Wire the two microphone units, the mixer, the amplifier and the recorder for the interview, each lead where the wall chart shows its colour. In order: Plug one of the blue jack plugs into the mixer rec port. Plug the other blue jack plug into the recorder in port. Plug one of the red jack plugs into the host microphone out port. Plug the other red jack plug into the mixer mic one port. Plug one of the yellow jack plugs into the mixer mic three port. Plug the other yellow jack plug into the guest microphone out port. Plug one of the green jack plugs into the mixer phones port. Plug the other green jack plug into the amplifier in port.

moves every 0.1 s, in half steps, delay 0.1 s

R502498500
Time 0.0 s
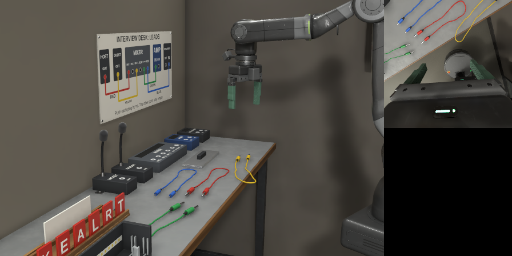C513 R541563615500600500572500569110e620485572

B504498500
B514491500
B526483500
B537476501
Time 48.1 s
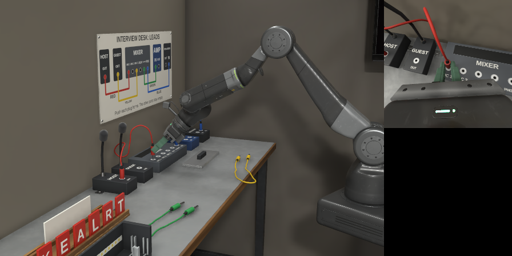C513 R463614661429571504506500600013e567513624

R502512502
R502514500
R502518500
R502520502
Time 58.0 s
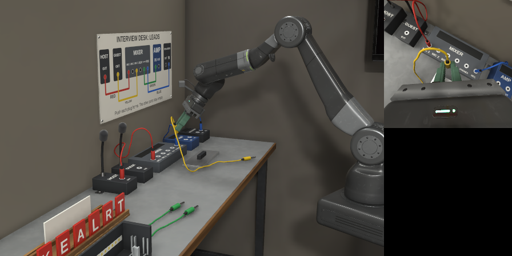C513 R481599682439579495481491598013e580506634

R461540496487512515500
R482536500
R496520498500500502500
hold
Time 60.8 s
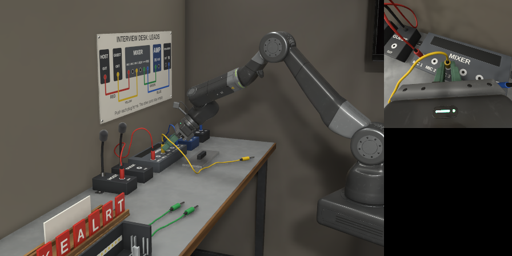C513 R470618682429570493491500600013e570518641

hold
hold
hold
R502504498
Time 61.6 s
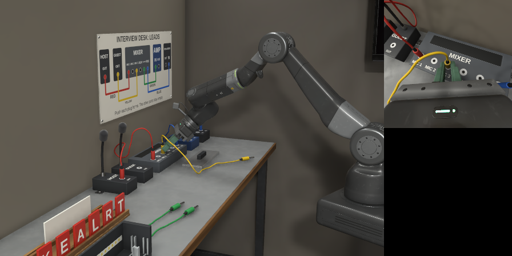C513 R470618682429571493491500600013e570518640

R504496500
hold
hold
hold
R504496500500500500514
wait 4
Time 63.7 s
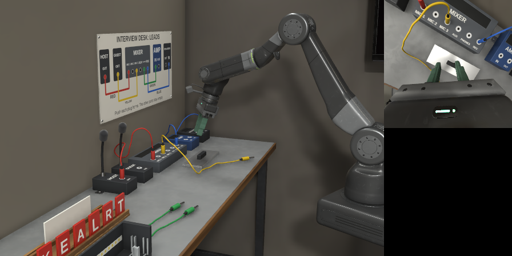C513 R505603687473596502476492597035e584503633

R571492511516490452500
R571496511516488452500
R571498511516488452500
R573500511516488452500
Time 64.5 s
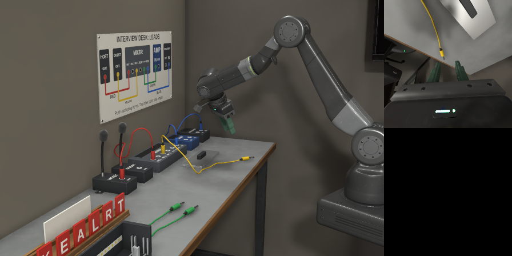C513 R538603692539588527453494588035e579505630

R569536512515490462500
R553542507509492469500
R528540503506496481500
R512530501
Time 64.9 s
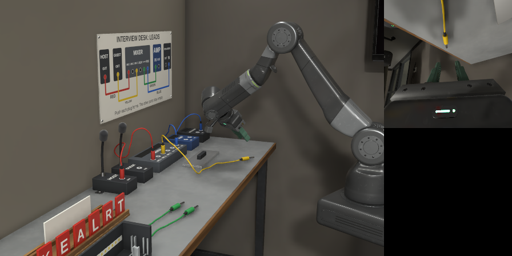C513 R551611695559572537447500585035e574509632

R506516499500500498500
hold
hold
hold
R500520498
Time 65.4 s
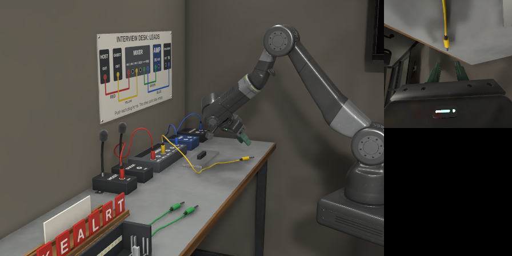C513 R552614695560571537447500585035e572512633

R500544498500502500500
R502558500
R502558500500502500500
R502546500
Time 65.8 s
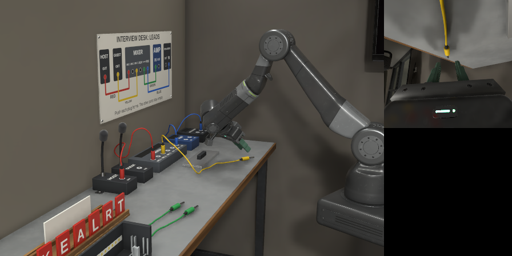C513 R552623695560571537448501585035e568516635

R502532500
R502516498
hold
hold
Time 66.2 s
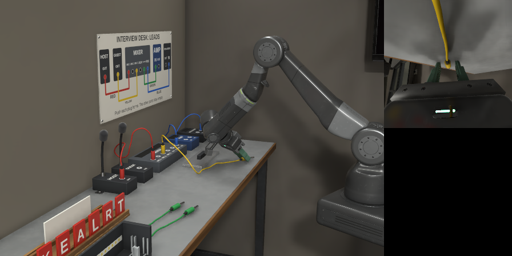C513 R552631694561571536448501586035e564521636

R502498500500500502465
hold
hold
hold
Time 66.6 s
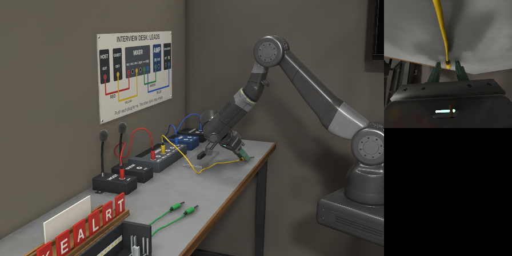C513 R552631694560571536448500586035e565521636

hold
hold
hold
hold
R502474500
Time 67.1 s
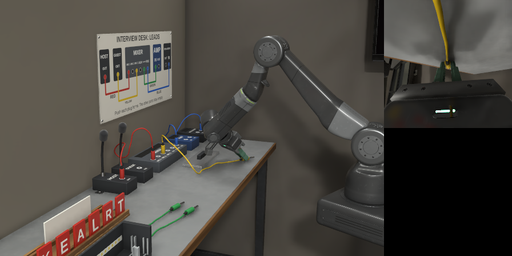C513 R551631694560571536448500586013e565521636

R500446498500500502500
R493422495497502508500
R487408489496504516500
R474400482492506525500
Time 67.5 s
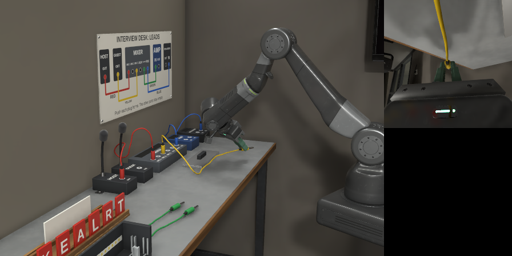C513 R550618694557574535449499586013e570514634

R461400473491508529500
R447406467489508531500
R436414460487508533500
R425424453487510537500
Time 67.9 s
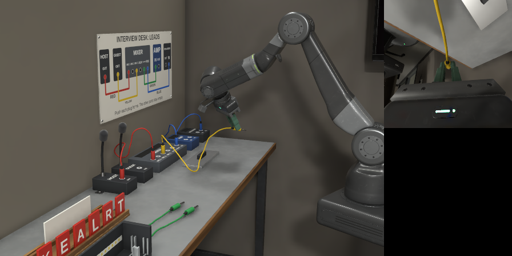C513 R540596687540588526455494589013e582502627

R417434445486510541500
R408448438486510543500
R404460435486510543500
R401476431484510546500
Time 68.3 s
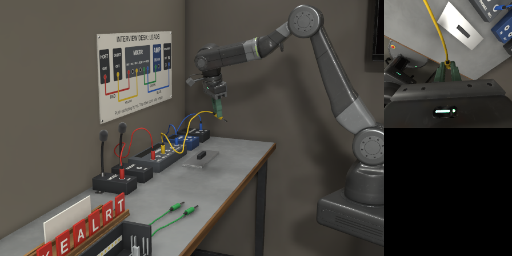C513 R520583675512598515464491593013e588497621

R399486429484512548500
R397498429484512548500
R395508431484510548500
R395518433484510546500
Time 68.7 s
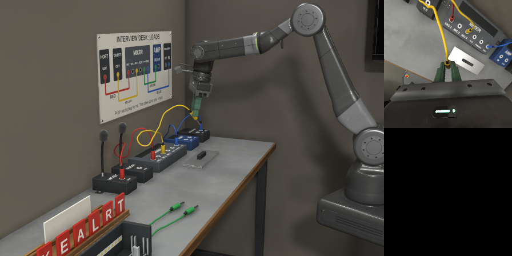C513 R497581659478598503475491596013e589496617

R400524435486510543500
R402536441488510541500
R405546447488508539500
R409556452489508535500
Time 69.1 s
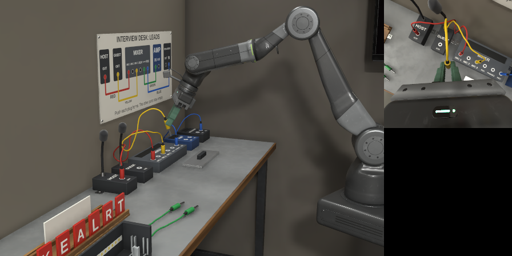C513 R474587645449586497485495599013e584498614

R416562458491508531500
R431566468490506527500
R450564479494504521500
R471554489497502512500
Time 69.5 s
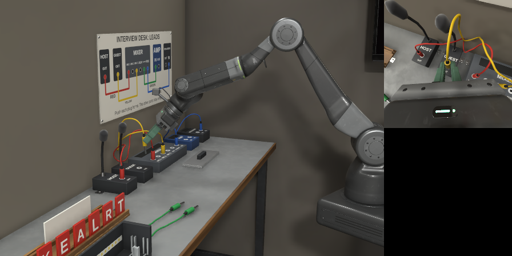C513 R456601637432573494490499599013e572506613

R486542495
R496522500
R502506500
hold
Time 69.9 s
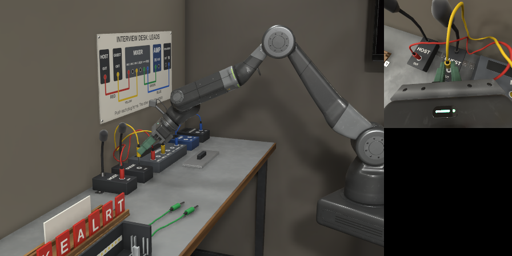C513 R453608635429570493490500600013e566512613

hold
hold
R502502500
R500504500
R500506500
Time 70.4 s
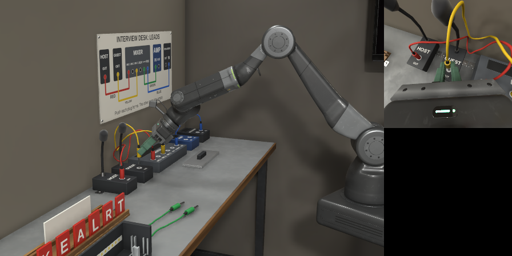C513 R453609635429570493491500600013e566512613

R502508500
R504510500
R504510502
R502508502
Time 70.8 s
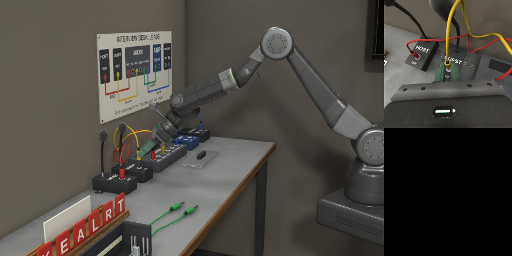C513 R453611635429570493491500600013e565513613

R502508500
R502508500
R502508500
R502510500
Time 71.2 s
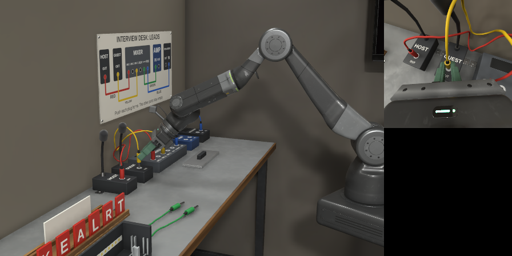C513 R453613635429570493490500600013e564514613

R502512502
R502514502
R502514500500502500500
R502512500
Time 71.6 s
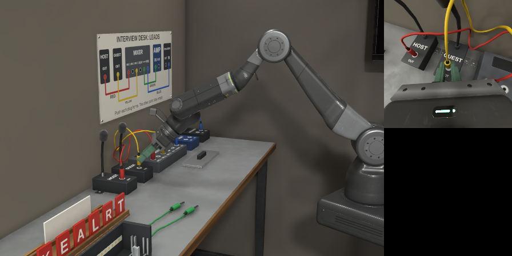C513 R453615635429570493491500600013e563515614

R502516500
R502518500
R502522502
R502526500
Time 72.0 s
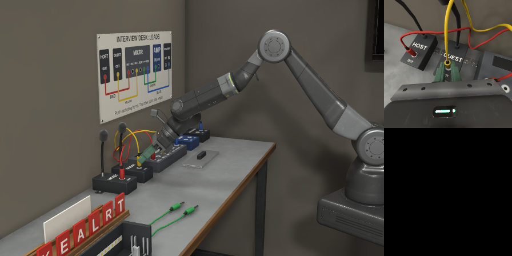C513 R453616635428569494491500600013e562515614

R502522500
R502520500
hold
hold
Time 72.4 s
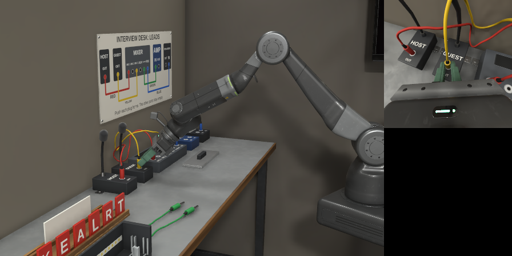C513 R453618635428569494491500600013e561517614

R502506500
R504496500
R504492500
hold
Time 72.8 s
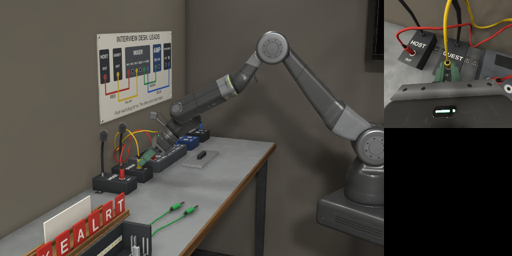C513 R453618635429570494491500600013e562516614

hold
R504496500
hold
hold
hold
R504496500500500500514
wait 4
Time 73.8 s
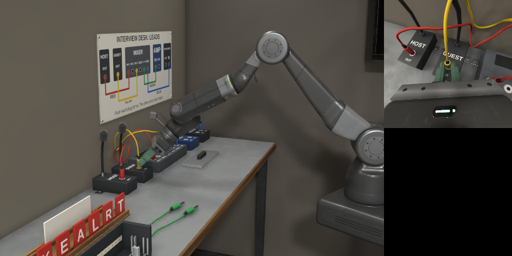C513 R453618635429570494491500600017e562516614

hold
R512494501
R532484501
R554470497502498496500
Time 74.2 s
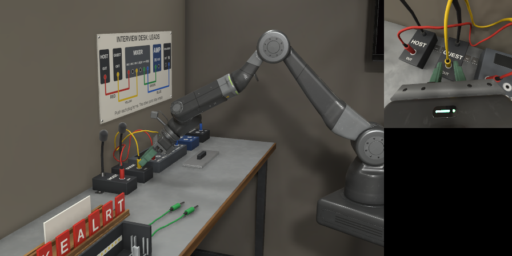C513 R455617635429570494491500600027e562515614

R569462488506492481500
R570458471511488469500
R558458454516484460500
R545460442518482456508
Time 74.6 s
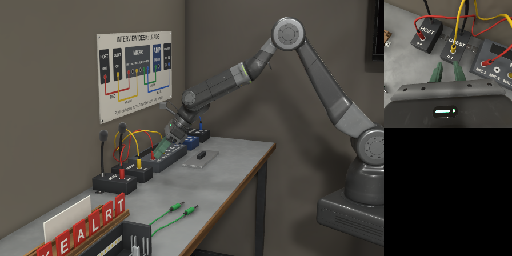C513 R469609631442581494484496599027e572506611

R536464434520480456500
R533470427520478456500
R534478416518474458500
R538484410518472460500
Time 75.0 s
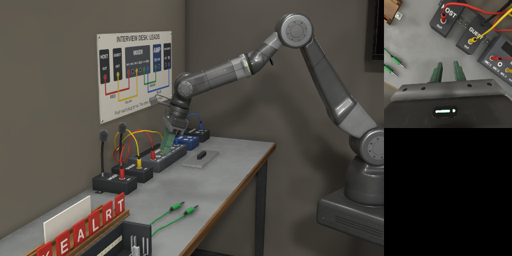C513 R476602616472596500466490593031e575503601

R539490404519470464500
R541496400521468466500
R541500402523466466500
R539504404523470466500
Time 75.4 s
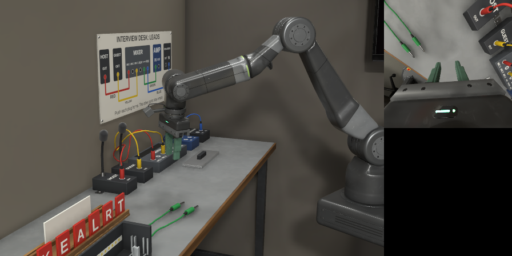C513 R485601594498599512442489580035e572506589

R538508410525474466500
R536514416527476465500
R535520420529478463500
R531526427527480465500
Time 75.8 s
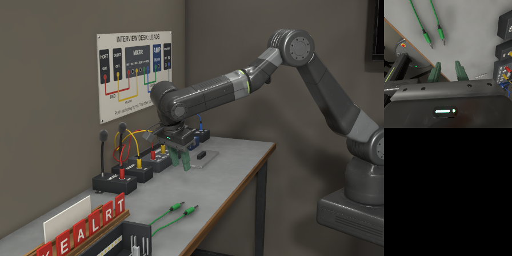C513 R493603574519592533424492565035e567514574

R526536439525484470500
R520540458520488474500
R512540477513494485500
R505532491505498493500
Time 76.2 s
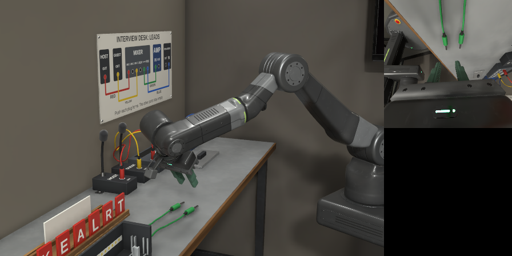C513 R498611562533579552416499555035e561529559

R502516500
hold
hold
hold
hold
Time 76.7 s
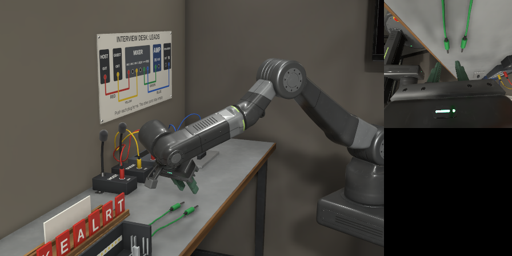C513 R498614562534578553416500554035e559533557

R502520502506500497500
R504544502509500493500
R502558502511500491500
R502556504509500493500
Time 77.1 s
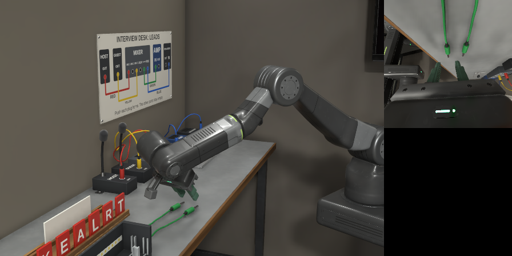C513 R498621562537574556416500554035e557538555

R502546502506500497500
R502532502
R502516502
hold
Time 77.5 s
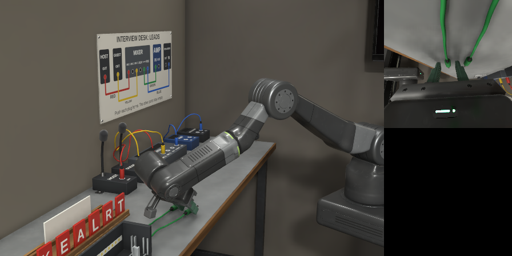C513 R498630562538571559416500555035e554546553

R502498500
R502498500500500500465
hold
hold
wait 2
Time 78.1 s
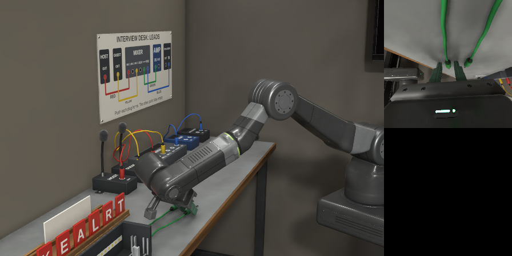C513 R498631562539571559416500555018e554547553

hold
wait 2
R502474502
R500446504498500502500
R501424512489504511500
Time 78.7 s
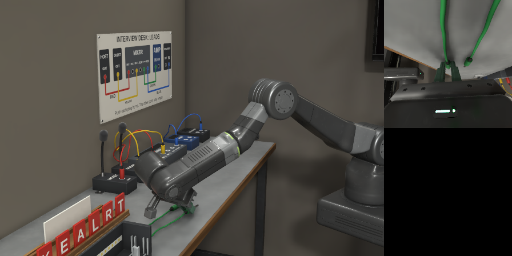C513 R498629562538571559416500555013e554546553

R500412522482510522500
R498406538477512528500
R495408551475514530500
R494414565473516531500
